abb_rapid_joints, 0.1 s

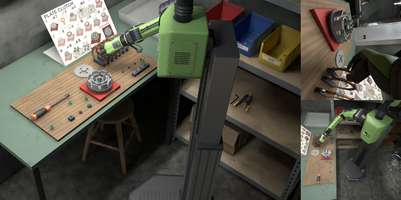R joints -31 57 87 6 -3, 405 -500 961, 57 -48 -67, 69 72 7, 13, tips 15 33 124, 24 61 125, 6 61 126, -10 40 66. Torso joints 893. Base. Camera 166 1281 2317, -1 -73 -69, -100 -2 4
MoveAbsJ [-31.1,56.7,87.4,5.8,-3.2], vmax, fine, tool0;
g_MoveTo 13.3;
Set_thumb [14.8,32.6,124.1];
Set_index [24.1,60.6,125.4];
Set_middle [6.2,61.3,125.6];
Set_ring [-9.8,40.4,66.0];
Set_torso [892.8];
Set_base [0.0,0.0,0.0];

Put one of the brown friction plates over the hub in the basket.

g_MoveTo 3.7;
Set_thumb [14.8,36.5,124.1];
Set_index [24.1,55.6,125.3];
Set_middle [6.2,55.4,125.6];
Set_ring [-9.8,40.4,65.9];
